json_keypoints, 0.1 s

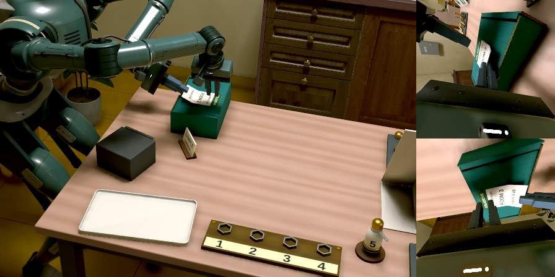R 557 -75 122, 1 35 -94, -100 3 0, 13. L 464 -43 95, 90 -1 -43, -43 1 -90, 0. Base. Camera 781 -1567 977, -13 82 -56, 98 18 4
{"right": {"points": [556.3, -117.2, 234.4, 574.0, -75.2, 122.1, 540.7, -74.2, 122.2]}, "left": {"points": [355.0, -41.1, 146.4, 459.3, -42.8, 86.1, 467.8, -43.0, 104.2]}, "base": [0.0, 0.0, 0.000]}

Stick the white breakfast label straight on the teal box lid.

{"right": {"points": [558.3, -94.1, 219.2, 576.1, -54.0, 106.2, 542.8, -53.1, 106.2]}, "left": {"points": [354.5, -41.0, 145.5, 458.7, -42.6, 85.2, 467.3, -42.8, 103.2]}, "base": [-0.1, 0.1, 0.000]}
